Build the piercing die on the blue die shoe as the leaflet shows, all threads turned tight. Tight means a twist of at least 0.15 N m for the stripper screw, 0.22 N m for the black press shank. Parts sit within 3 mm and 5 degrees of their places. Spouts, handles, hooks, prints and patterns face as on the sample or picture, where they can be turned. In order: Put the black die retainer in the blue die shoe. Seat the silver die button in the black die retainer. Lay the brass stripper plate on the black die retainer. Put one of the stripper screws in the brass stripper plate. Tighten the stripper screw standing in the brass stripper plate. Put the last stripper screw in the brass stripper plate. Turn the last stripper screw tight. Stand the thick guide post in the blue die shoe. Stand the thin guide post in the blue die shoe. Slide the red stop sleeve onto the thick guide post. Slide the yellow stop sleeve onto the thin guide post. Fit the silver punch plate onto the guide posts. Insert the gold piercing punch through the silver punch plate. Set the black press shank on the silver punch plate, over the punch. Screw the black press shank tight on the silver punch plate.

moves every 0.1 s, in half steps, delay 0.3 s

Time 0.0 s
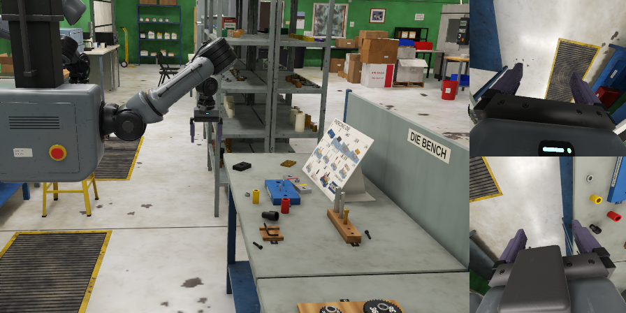C517 R475621687500600500600500510094e487533615 L361601667500600500401500490094e293508630

hold
B500499496
B500496485
B500492471
B500488457
B501484446
B502482437
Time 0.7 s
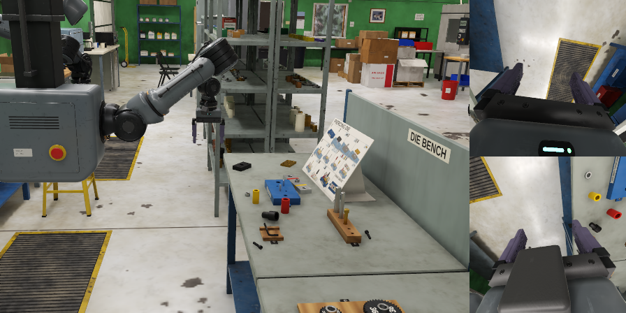C517 R478622684500600500600500507094e488533613 L364601667500600500400500493094e294508631

B502480431
B503479428
B504480429
B504481433
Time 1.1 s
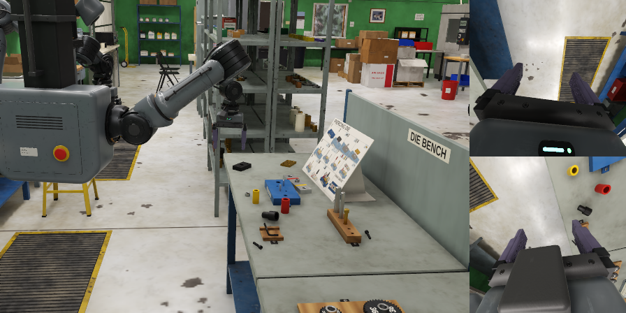C517 R501621663500600500599500490094e497533593 L385601666500600500401500510094e309508642

B503483439
B503485448
B502489460
B502493474
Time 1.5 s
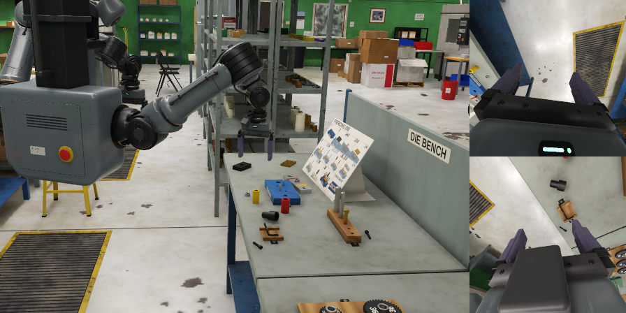C517 R524621630500600500594500467094e505533559 L413601660500600500406500533094e336508655

B501497488
B501498492
B503496483
B507493468
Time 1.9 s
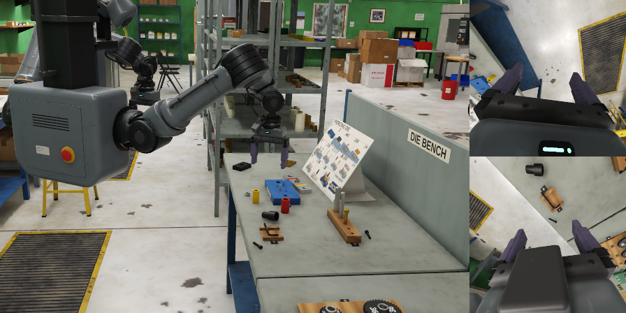C517 R531621616500600500591500459094e506533548 L423601656500600500409500541094e345508658

B509490454
B511488443
B513486435
B514484430
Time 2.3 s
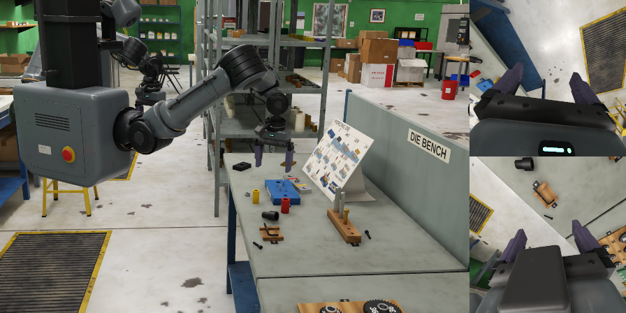C517 R536621604500600500587500451094e505533538 L432601654500600500413500549094e355508662

B514484428
B513484429
B512485434
B511487442
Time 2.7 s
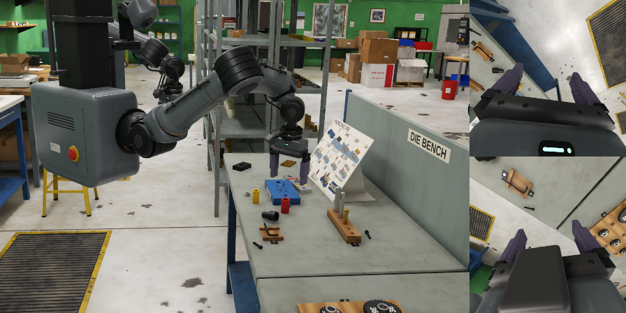C517 R544621578500600500577500436094e503533521 L451601645500600500423500564094e373508667

B509490453
B507493465
B504496479
B502498491
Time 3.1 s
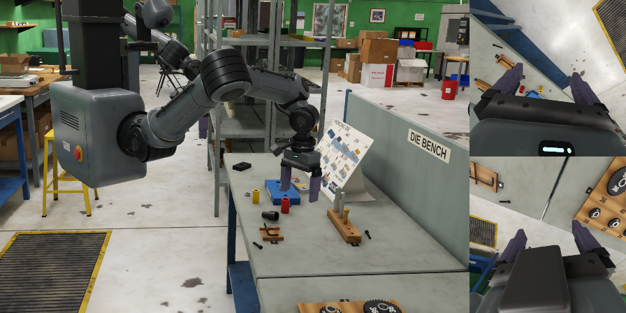C517 R548621546500600500562500421094e493533497 L470601631500600500438500579094e402508669

B503499491
B506498479
B510497463
B513495450
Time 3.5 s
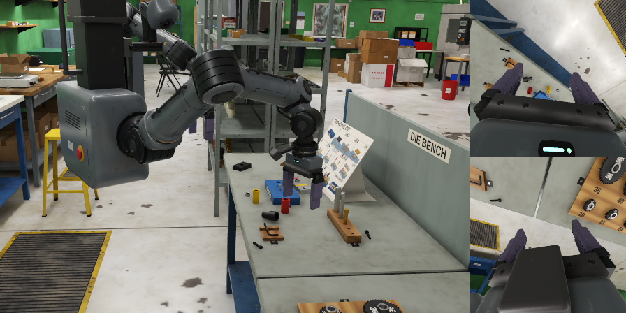C517 R547621540500600500558500419094e491533493 L473601628500600500442500581094e407508669

B516494440
B518493433
B519493429
B519493428
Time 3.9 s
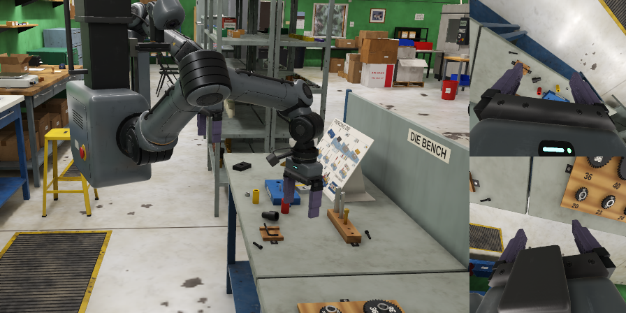C517 R545622524500600500548500412094e485533486 L482601621500600500452500588094e419508669

B519493430
B517493435
B515494442
B513496452
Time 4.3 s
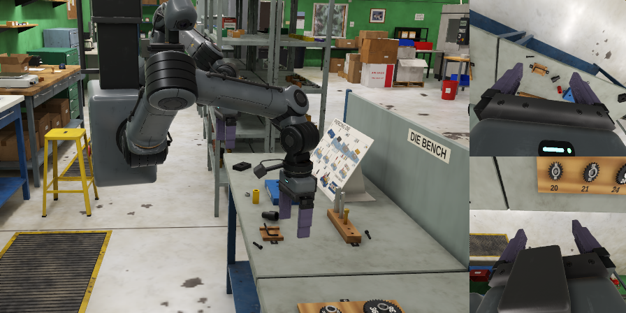C517 R536621497500600500528500404094e470533473 L496601605500600500472500596094e444508666

B510497464
B506498478
B502499491
B502500491
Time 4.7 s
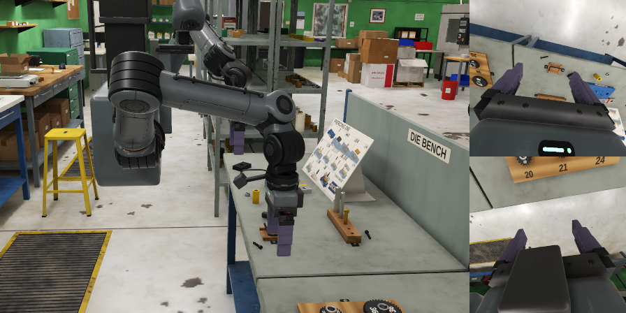C517 R525621476500600500510500401094e453533463 L504601590500600500489500599094e466508658

B506502479
B511503464
B515503451
B517503441
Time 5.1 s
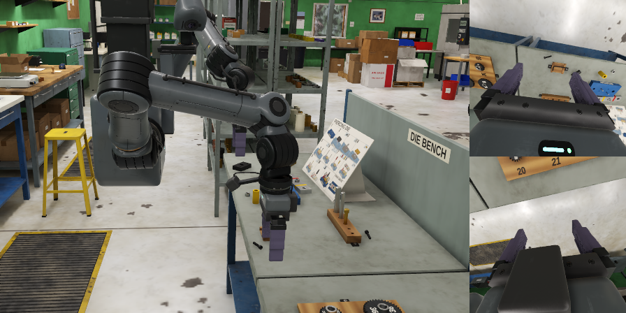C517 R522622473500600500507500400094e451533462 L505601587500600500493500600094e469508656

B519503433
B521503429
B521503428
B520503431
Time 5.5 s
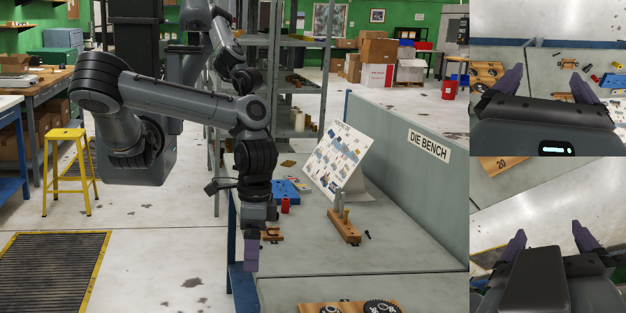C517 R509621461500600500491500400094e438533462 L510601576500600500508500600094e484508651

B519503436
B517503444
B513503455
B509502468
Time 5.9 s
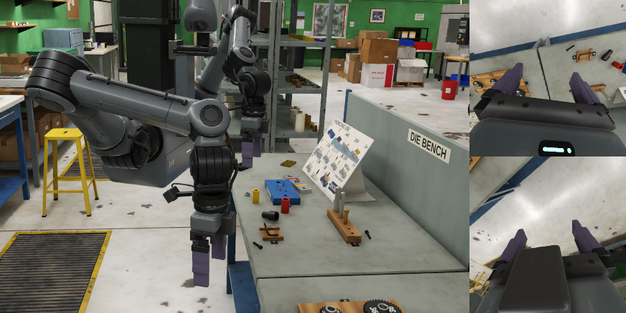C517 R488621447500600500470500405094e419533463 L514601560500600500530500596094e504508639

B505501482
hold
hold
hold
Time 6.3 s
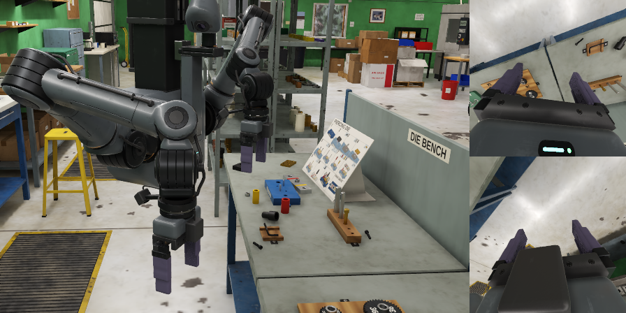C517 R475621442500600500459500409094e407533467 L515601550500600500541500591094e516508628

hold
hold
hold
L500500500499500502500
L500500500499500504500
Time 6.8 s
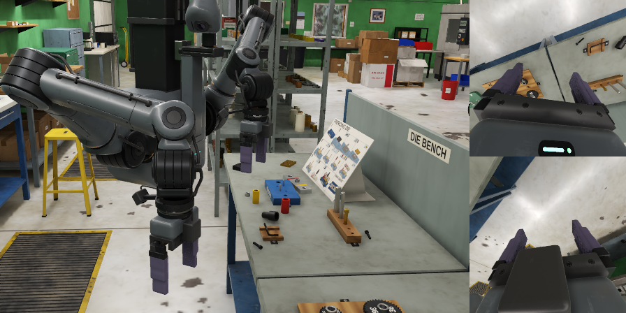C517 R474621442500600500458500409094e406533467 L515601550500600500542500591094e517508628

L499500502497500508500
L499500504496498511500
L499500504495498515500e538518519
L501500504494498517500
L503500505493498521500e552528528
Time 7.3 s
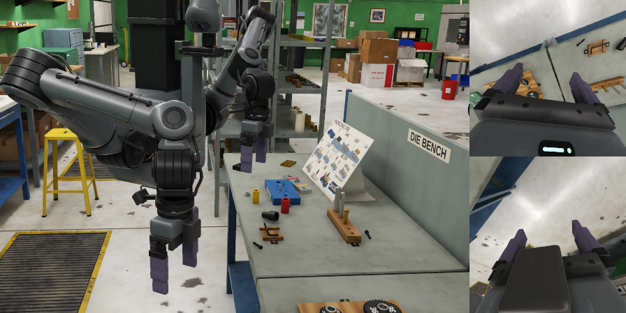C517 R474621442500600500458500409094e406533467 L515601550497600499542502591094e519509629

L504500506492496523500
L506500508491494527500e559542537
L509502511490494528500e566552543
L513504513490492530500e564558547
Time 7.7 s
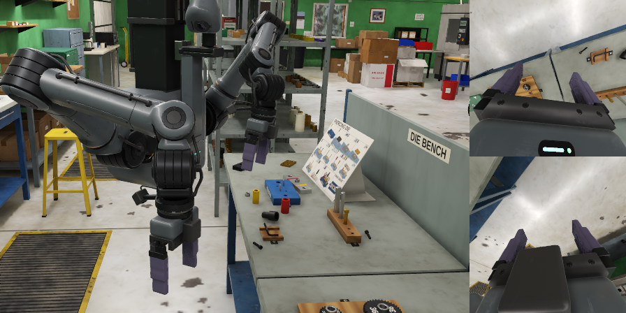C517 R474621442500600500458500409094e406533467 L515601551482598494539513591094e531515636

L516504516489490532500e560564552
L521508520488490534500e558574560
L526512524488488536500e554582565
L529514527488484536500e545586568
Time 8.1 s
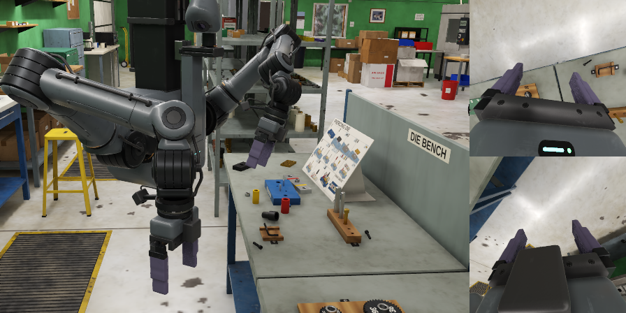C517 R474621442500600500458500409094e406533467 L517601554462591485529528592094e545528647

L532520530488482536500e536590574
L534526537490480537500e526596579
L537530542490478537500e514598583
L538536549490476535500e498594586
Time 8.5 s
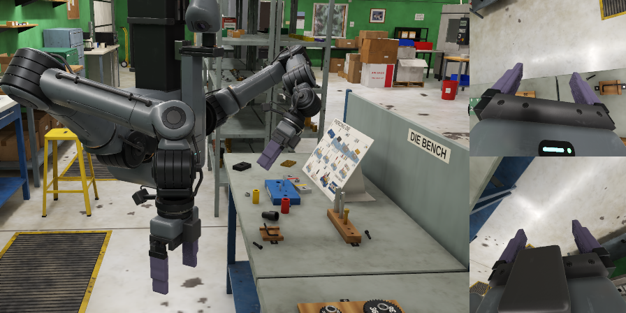C517 R474621442500600500458500409094e406533467 L522604558443578473513540591094e553542658

L538544555492474535500e485592588
L536550561495472534500e472588588
L534554567495470532500e459582590
L530558573496470530500e445568587
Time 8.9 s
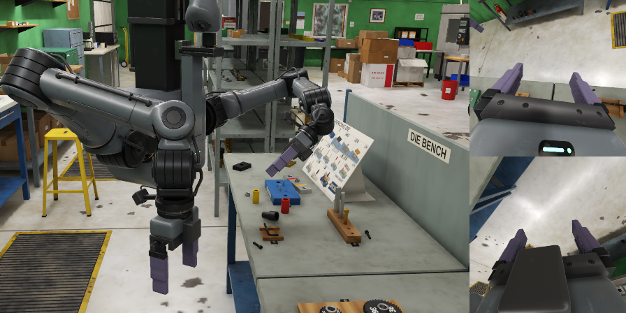C517 R474621442500600500458500409094e406533467 L530610568430558457485547587094e556563676

L526562580499468529500e434554588
L520562585504468527500e428544581
L512562590506468525500
L506560595507468523500
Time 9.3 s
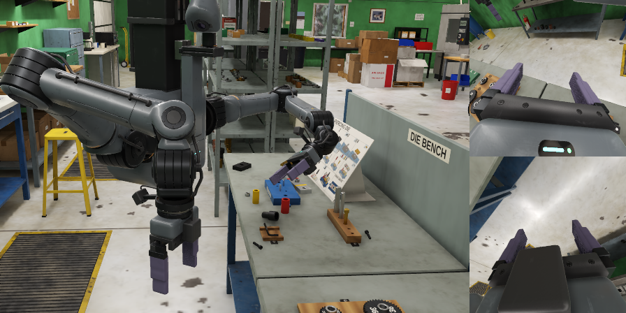C517 R474621442500600500458500409094e406533467 L538622582430538439455543578094e548580696

L498558599509468522500
L492554599511468518500
L486550599513470517500e411474546
L481544599516472516500e417460533
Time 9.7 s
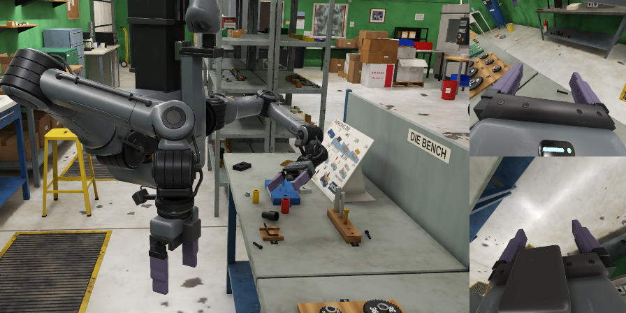C517 R474621442500600500458500409094e406533467 L541636602441527424430530565094e530587713

L477538600516474514500e421452528
L474530597517476512500e426450519
L472524590518478510500e432446513
L472516583518482508500e441442507
